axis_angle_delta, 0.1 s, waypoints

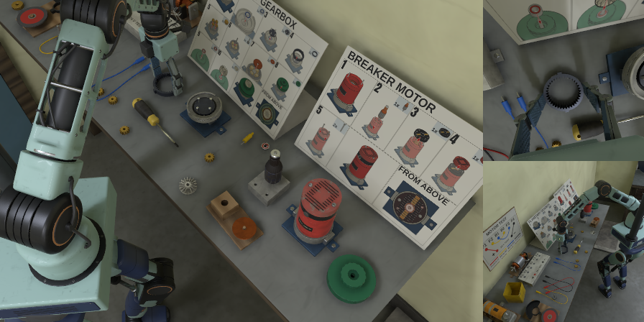R 205 573 28, 0 0 -100, 61 -79 0, 87. Base. Camera 346 -371 1005, 5 55 -84, 100 -9 0

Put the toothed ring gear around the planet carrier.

position: 1.0 -1.2 4.1; rotation: 0.56 0.49 -0.67 0.3; gripper: 7.7
